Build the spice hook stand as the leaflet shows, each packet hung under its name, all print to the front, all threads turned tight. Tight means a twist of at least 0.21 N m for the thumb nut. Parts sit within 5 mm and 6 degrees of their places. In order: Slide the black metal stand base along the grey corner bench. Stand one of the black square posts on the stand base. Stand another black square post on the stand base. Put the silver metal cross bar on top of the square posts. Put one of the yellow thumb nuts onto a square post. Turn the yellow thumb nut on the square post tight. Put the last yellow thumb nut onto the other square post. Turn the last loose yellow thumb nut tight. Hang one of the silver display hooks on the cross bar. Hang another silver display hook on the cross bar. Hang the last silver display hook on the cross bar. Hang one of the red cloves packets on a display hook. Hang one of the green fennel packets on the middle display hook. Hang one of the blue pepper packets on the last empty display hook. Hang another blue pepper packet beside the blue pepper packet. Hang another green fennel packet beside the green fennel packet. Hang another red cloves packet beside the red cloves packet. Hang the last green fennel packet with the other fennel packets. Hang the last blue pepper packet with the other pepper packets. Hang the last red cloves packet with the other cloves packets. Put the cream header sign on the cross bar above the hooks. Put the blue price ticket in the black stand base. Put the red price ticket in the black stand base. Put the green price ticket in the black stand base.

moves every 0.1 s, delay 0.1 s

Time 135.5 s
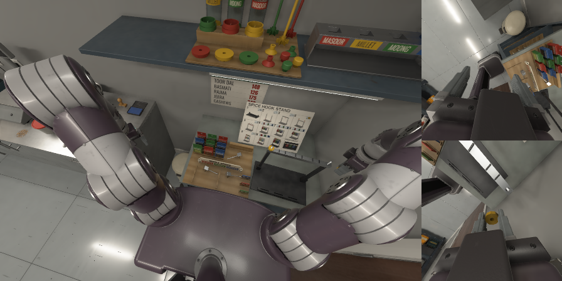C558 R644660315499600499579501561029e601557283 L418650332500600500581500559094e445540296

R507508530
R503513514
R501509503
R500503499
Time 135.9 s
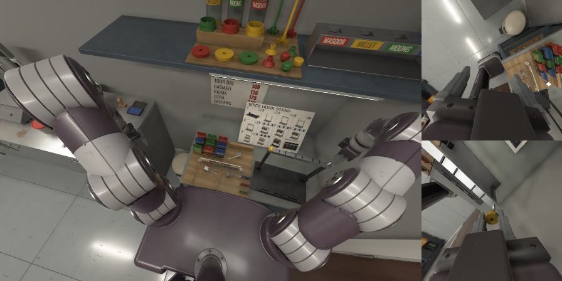C558 R647664326500600499580500561029e604565290 L418650332500600500581500559094e445540295

hold
hold
hold
hold
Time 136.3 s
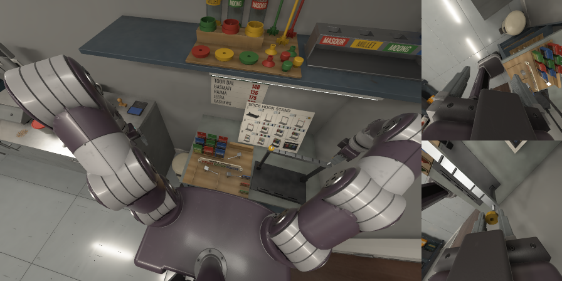C558 R647664326500600500580500561029e604566291 L418650332500600500581500559094e445540296

hold
hold
hold
hold
R500500499
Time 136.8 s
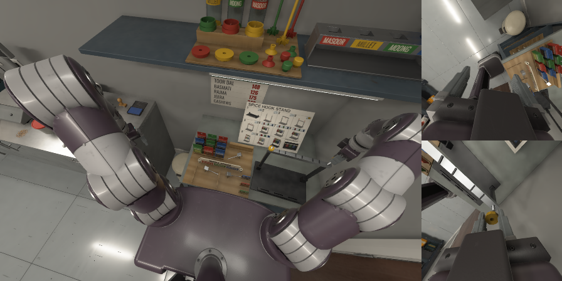C558 R647664326500600500580500561029e604566291 L418650332500600500581500559094e445540296

R501501501501500500500
R502502502
R502502500501501500500
R501501499
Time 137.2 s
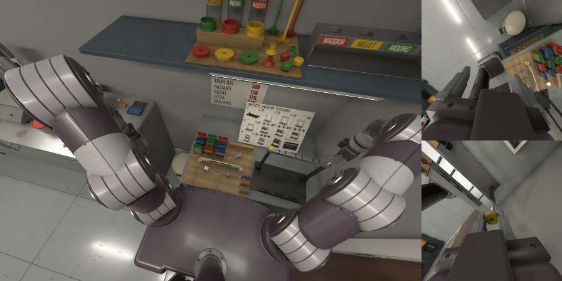C558 R648665327500600500580500561029e605567291 L418650332500600500581500559094e445540296

R499502499
R499504499
R499505499
R500505499
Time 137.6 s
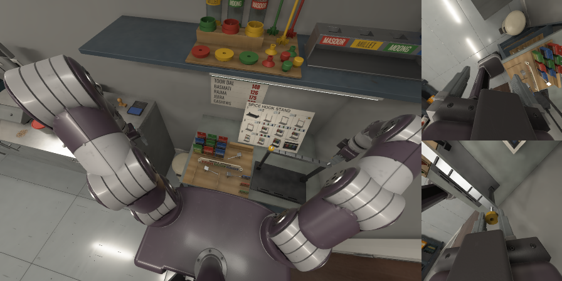C558 R648667327500600501580499560029e605568292 L418650332500600500581500559094e445540296

R500504499
R499504498
R499505498
R499505499
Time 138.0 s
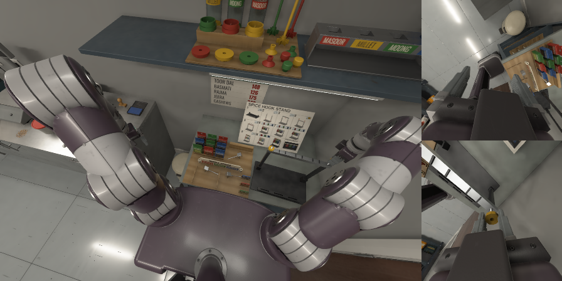C558 R648669327500600501580499560029e606569292 L418650332500600500581500559094e445540295

R499505499
R499504499
R500504499
R500504499
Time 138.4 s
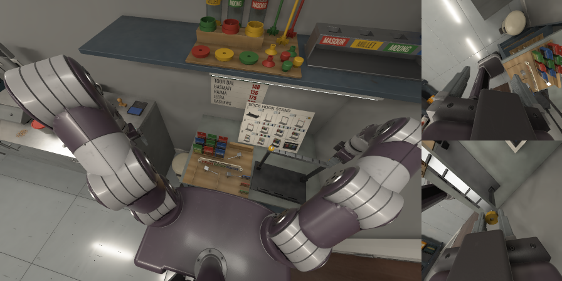C558 R648672327500600501580499560029e606570293 L418650332500600500581500559094e445540296

R500504499
R499505499
R499505499
R499505499
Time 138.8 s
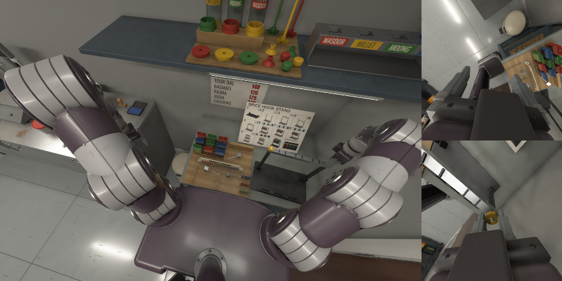C558 R648674327500600501580499560029e607572293 L418650332500600500581500559094e445540295

R500504499
R500503499
hold
R500500499
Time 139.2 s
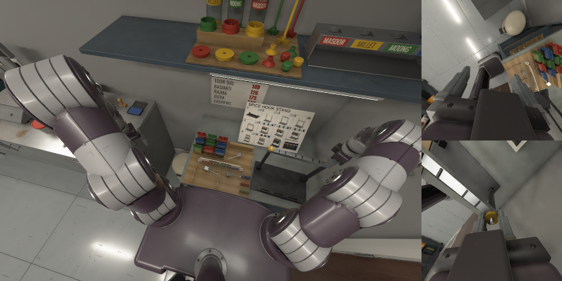C558 R648675327500600501580499560029e608573294 L418650332500600500581500559094e446540296

hold
hold
hold
hold
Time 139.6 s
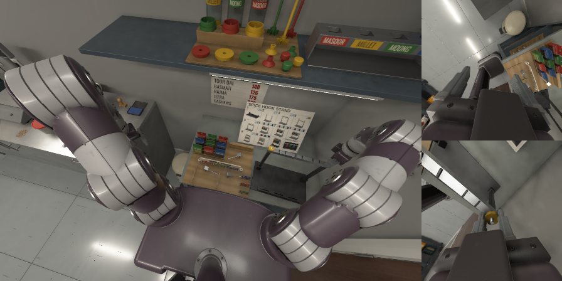C558 R648675327500600501580499560029e607573293 L418650332500600500581500559094e445540296

hold
R499500499500503500500
R499500499500521500500
R499500499500541500500
R500500499501550500500
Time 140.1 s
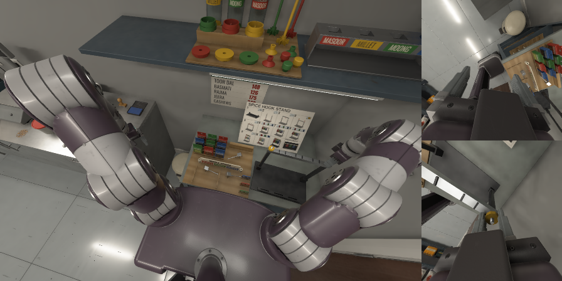C558 R648675327500600501591499541029e607573293 L418650332500600500581500559094e445540296

R500500499501552500500
R499500499500552501500
R499500499500552501500
R499500499500552501500
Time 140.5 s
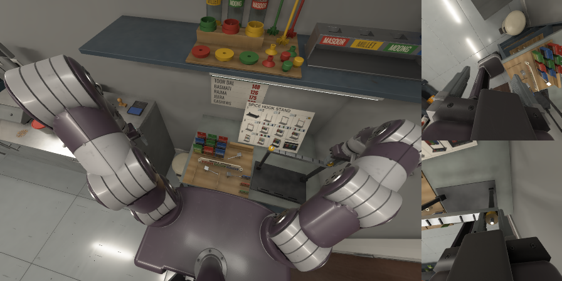C558 R648675327501600501594500465029e607573294 L418650332500600500581500559094e445540296

R499500499501552501500
R499500499501551501500
R499500499501551501500
R499500499501551501500
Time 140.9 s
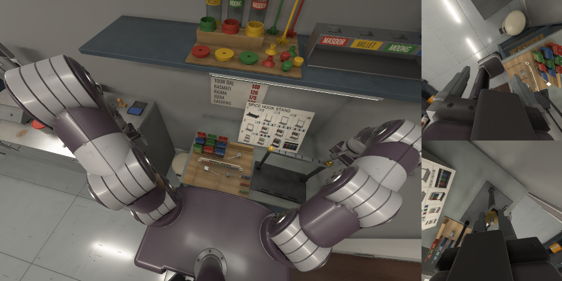C558 R648675327501600501542500409029e607573294 L418650332500600500581500559094e445540296

R499500499501551501500
R499500499501552501500
R499500500501552501500
R499500500500551500500
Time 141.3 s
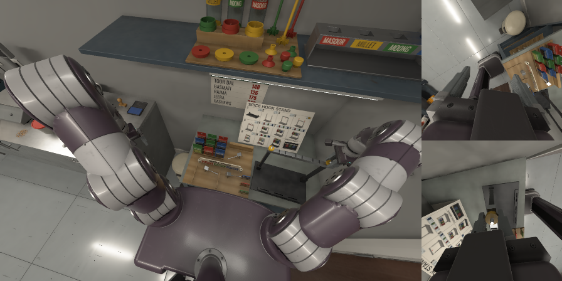C558 R648676327500600501466501406029e607573293 L418650332500600500581500559094e445540296

R499500499500551500500
R499500499501551500500
R499500499501552500500
R499500499500551501500
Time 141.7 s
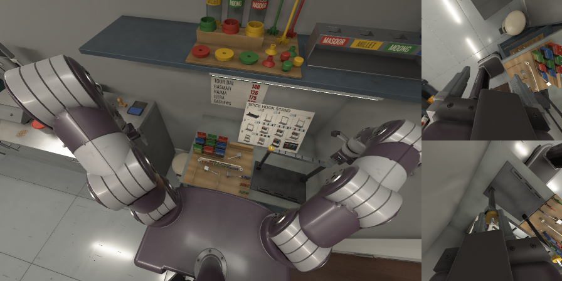C558 R648676327500600501410501457029e607573293 L418650332500600500581500559094e445540296

R499500499500551501500
R499500499500551500500
R499500499500549501500
R499500500501534501500
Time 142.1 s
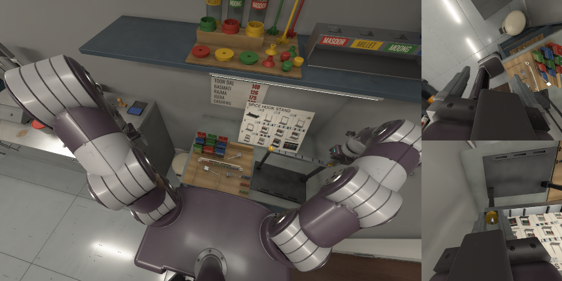C558 R648676327500600501405500532029e607573293 L418650332500600500581500559094e445540296

R499500500501517500500
R499500499500506500500
hold
hold
